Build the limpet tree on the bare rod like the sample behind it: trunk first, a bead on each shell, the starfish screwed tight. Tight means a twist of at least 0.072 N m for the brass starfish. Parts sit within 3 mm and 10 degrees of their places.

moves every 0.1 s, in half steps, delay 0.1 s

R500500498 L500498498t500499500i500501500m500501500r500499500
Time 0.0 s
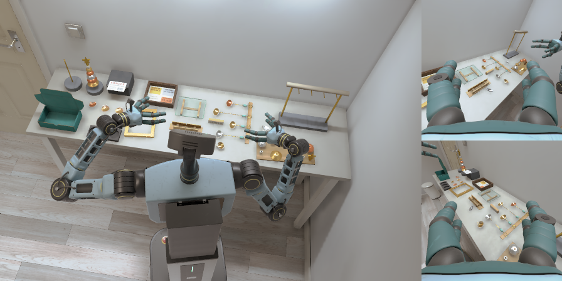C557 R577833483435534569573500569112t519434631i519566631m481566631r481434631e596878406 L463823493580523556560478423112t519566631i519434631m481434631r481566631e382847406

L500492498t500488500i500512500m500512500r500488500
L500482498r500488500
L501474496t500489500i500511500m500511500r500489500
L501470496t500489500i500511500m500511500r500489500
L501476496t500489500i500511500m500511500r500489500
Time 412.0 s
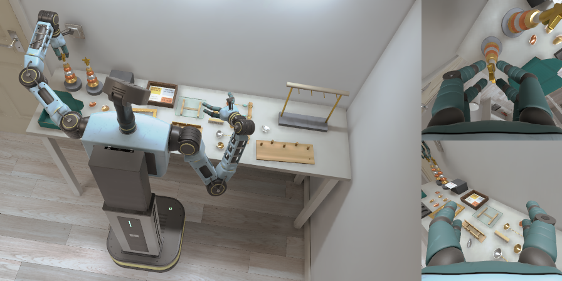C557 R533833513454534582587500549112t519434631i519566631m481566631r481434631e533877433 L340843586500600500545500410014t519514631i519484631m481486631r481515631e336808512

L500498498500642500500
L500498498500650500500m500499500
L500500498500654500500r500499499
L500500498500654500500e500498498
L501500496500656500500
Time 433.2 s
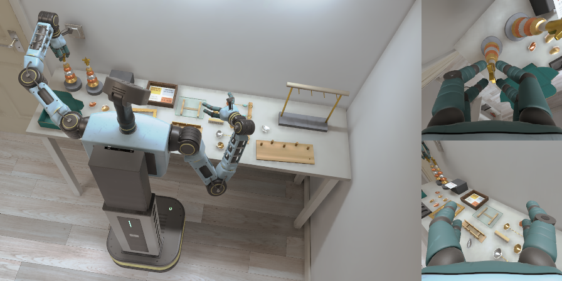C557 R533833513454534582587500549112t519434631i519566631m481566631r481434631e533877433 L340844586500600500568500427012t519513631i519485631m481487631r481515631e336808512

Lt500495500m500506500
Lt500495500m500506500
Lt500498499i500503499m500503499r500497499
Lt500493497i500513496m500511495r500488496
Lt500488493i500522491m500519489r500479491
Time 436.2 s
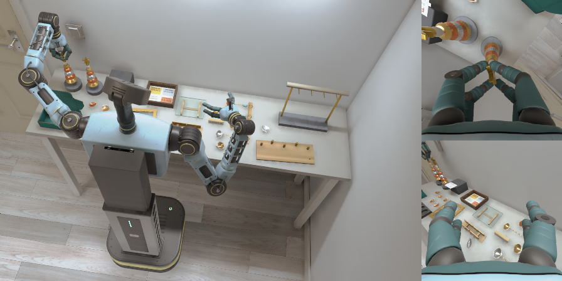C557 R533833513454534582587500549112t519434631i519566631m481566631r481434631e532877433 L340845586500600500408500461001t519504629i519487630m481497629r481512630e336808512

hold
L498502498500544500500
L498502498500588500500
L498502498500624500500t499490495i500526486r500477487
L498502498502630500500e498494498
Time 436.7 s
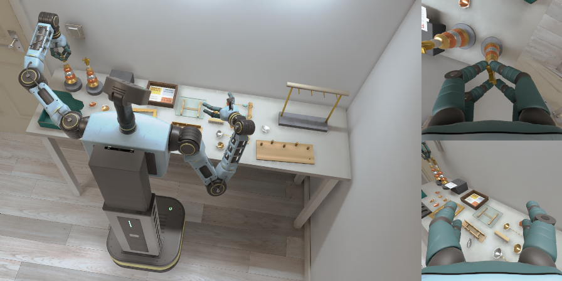C557 R533833513454534582587500549112t519434631i519566631m481566631r481434631e532877433 L340845586500600499401500486001t519503629i519487630m481497629r481512630e336808512

L498502500502600500500
L498502500502560500500m500517490
hold
L500500498i500526485m500516491r500477487
hold
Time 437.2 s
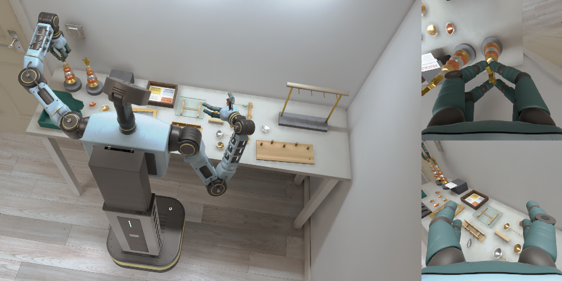C557 R533833513454534582587500549112t519434631i519566631m481566631r481434631e533877433 L340845586500600500407500537000t519503628i519487630m481498629r481512630e336808512

hold
hold
L500500498500536500500
L500500498500572500500
L500500498500602500500
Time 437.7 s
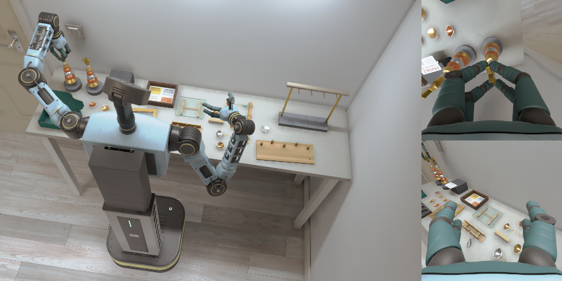C557 R533833513454534582587500549112t519434631i519566631m481566631r481434631e533877433 L340845586500600499414500550000t519503628i519486630m481498629r481512630e336808512

L500500498502608500500t499492496
L500500500502584500500
Lt499492497i501527484m501515492
hold
hold
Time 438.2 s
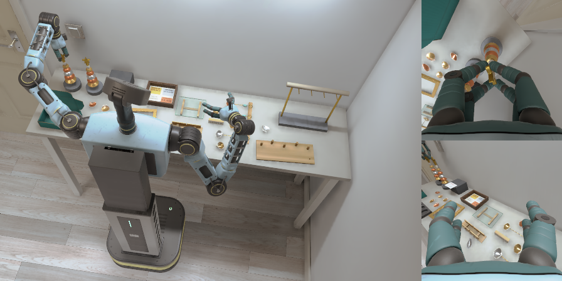C557 R533833513454534582587500549112t519434631i519566631m481566631r481434631e533877433 L340845586499600499447500585000t519503628i519487630m481498629r481512630e336808512

hold
L500498498
hold
Lt499489495i501523487m501514492r501479489
hold
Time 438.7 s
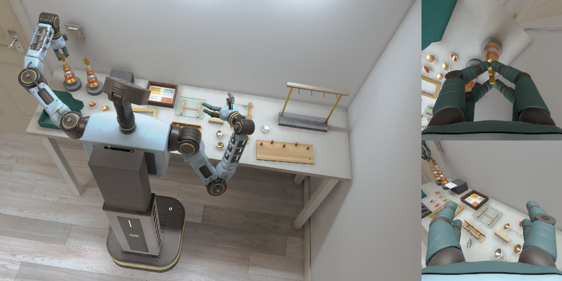C557 R533833513454534582587500549112t519434631i519566631m481566631r481434631e533877433 L340846586499600500449500586000t519505630i519491628m481499629r481510629e336809512

L501494496500508500500
L503494496500532500500
L503494496500550500500
L503494496500544500500
hold
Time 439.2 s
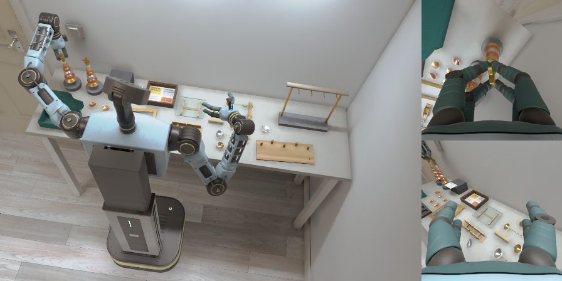C557 R533833513454534582587500549112t519434631i519566631m481566631r481434631e533877433 L340846586500600500463500593000t519504630i519491628m481499629r481509628e336809512

hold
Lt500489494i501521488r501481490
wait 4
L503492496
L503490495
hold
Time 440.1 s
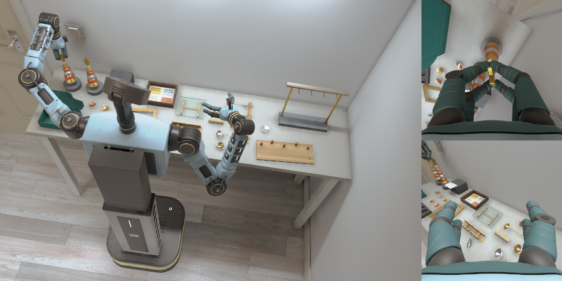C557 R533833513454534582587500549112t519434631i519566631m481566631r481434631e533877433 L340846586499600500471500596000t519504630i519491628m481499629r481509628e336809512

hold
hold
hold
hold
hold
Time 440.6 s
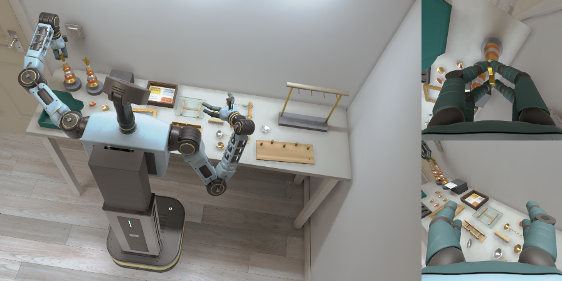C557 R533833513454534582587500549112t519434631i519566631m481566631r481434631e533877433 L340845586500600500471500596000t519504630i519491628m481499629r481509628e335809512

L503490496t499493496i501514493m501509495r501488494
L503486496t500498499i500503499m500502499r500497499
L503484496t500501500i500499500m500499500r500502500
L501484496500494500500t500503500i500497500m500497500r500503500
L501486496500458500500t500509500i500494500m500491500r500506500
L501490496502414500500t499522500i500481501m500476500r500519501e502492502
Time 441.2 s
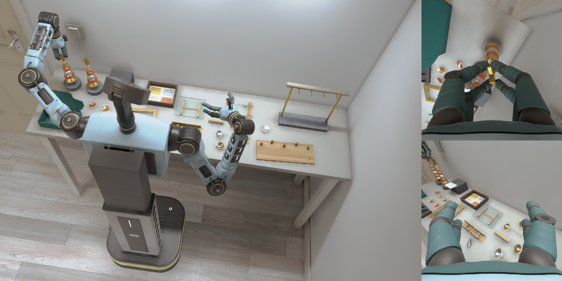C557 R533833513454534582587500549112t519434631i519566631m481566631r481434631e533877433 L340844586500600500470500595003t519506630i519487630m481496630r481512630e336808512

L503494496502380500500t499522500i500480501m500474499r500521500e500492498
L500498498500364500500t500513500i500489501m500484500r500514501
L500500498500358500500t500503500i500500501m500495500r500502500
L500500498500356500500m500501501r500495501
L500500498500354500500i500503500
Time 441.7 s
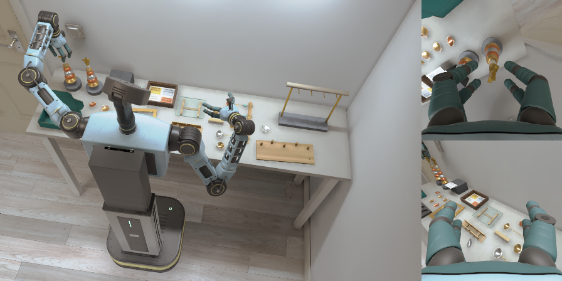C557 R533833513454534582587500549112t519434631i519566631m481566631r481434631e533877433 L340843586500600500415500552042t519528630i519470631m481472630r481531631e336807512

L501498496500354500500t500499501
L500498498500354500500r500499500e502496498
L500498498502354500500
L500498498502354500500
L500498498502354500500
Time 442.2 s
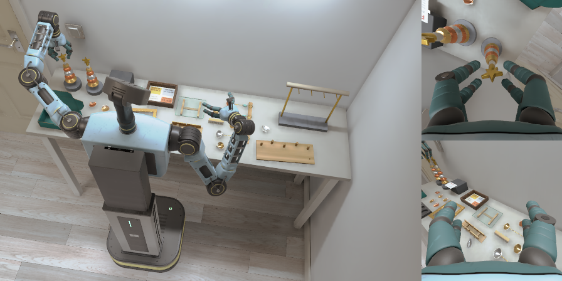C557 R533833513454534582587500549112t519434631i519566631m481566631r481434631e532877433 L340843586499600500414499450037t519527631i519473631m481473631r481526631e336807512

L501500496500354500500
L500500498500354500500
L500500498500354500500e502496500
L500498498502360500500
L501498496502396500500
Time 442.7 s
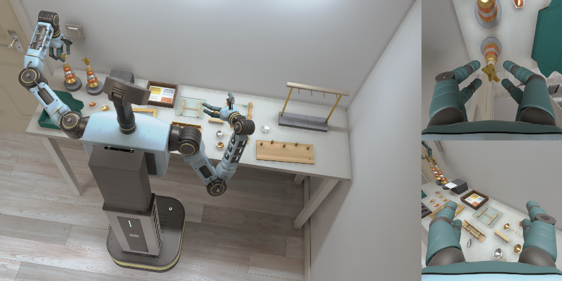C557 R533833513454534582587500549112t519434631i519566631m481566631r481434631e532877433 L340843586500600499484499401037t519527631i519473631m481473631r481527631e336808512

hold
hold
hold
hold
L500498498
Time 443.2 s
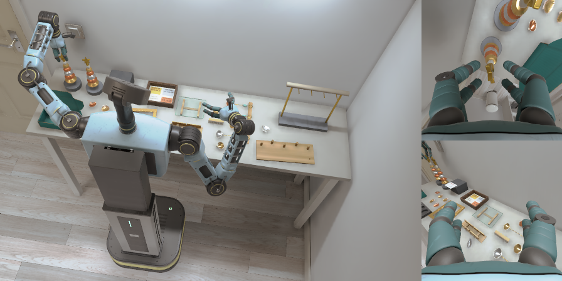C557 R533833513454534582587500549112t519434631i519566631m481566631r481434631e532877433 L340843586499600500529500404037t519527631i519473631m481473631r481527631e336808512

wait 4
L500502498
hold
hold
hold
L500500498
hold
hold
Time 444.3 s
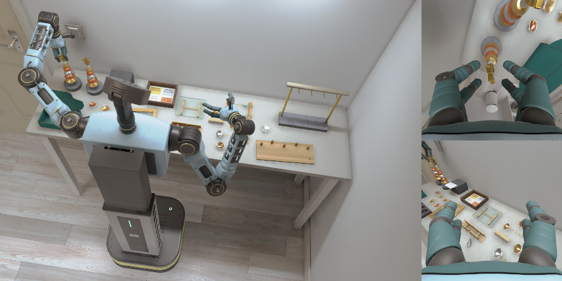C557 R533833513454534582587500549112t519434631i519566631m481566631r481434631e532877433 L340844586499600500529500404037t519527631i519473631m481473631r481527631e336808512

L500498498500472500500
L498498498500450500500
L498498500500450500500
L496498499
hold
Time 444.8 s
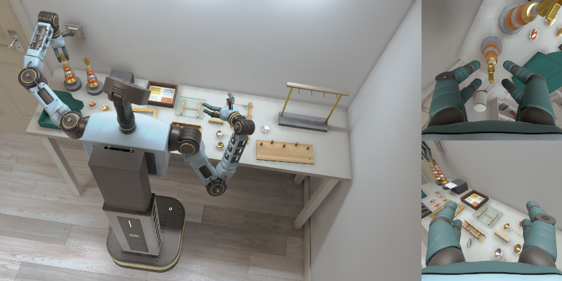C557 R533833513454534582587500549112t519434631i519566631m481566631r481434631e532877433 L340844586500600500548500412037t519527631i519473631m481473631r481527631e336808512

L498498498500494500500
hold
hold
hold
Lt500493500i500506500m500506500r500494500
Lt500487500i500512500m500512500r500488500
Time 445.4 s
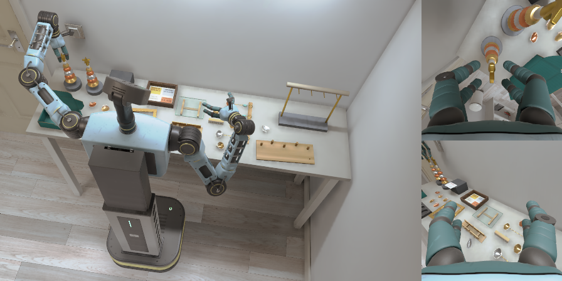C557 R533833513454534582587500549112t519434631i519566631m481566631r481434631e532877433 L340844586500600500552500414037t519527631i519473631m481473631r481527631e336808512

Lt500487500m500512500r500488500
Lt500494500i500510500m500507500r500493500
Lt500496500i500505500m500505500r500495500
Lt500497499i500502499m500503499r500497499
Lt500492497i500508497m500509497r500490497
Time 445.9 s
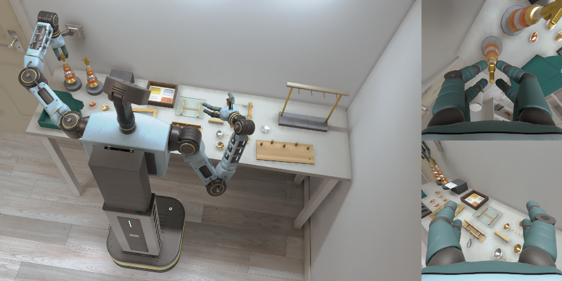C557 R533833513454534582587500549112t519434631i519566631m481566631r481434631e532877433 L340844586500600500552500414011t519514632i519486631m481485631r481515631e336808512

Lt500494500i500504500m500505500r500495500
Lt500501500
Lt500497498i500504498m500504498r500496498
Lt500490495i500514493m500514493r500486493
Lt500484492i500522488m500522487r500478487
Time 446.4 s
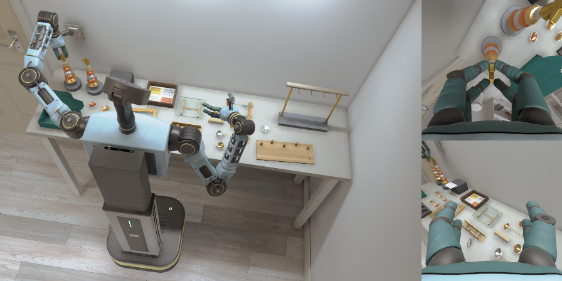C557 R533833513454534582587500549112t519434631i519566631m481566631r481434631e532877433 L340843586500600500552500414006t519511631i519489631m481489631r481511631e336808512

Lr500478487
L500502498r500479488
L500504498500506500500
L500504498500538500500
L500506498500570500500
L500506498500568500500
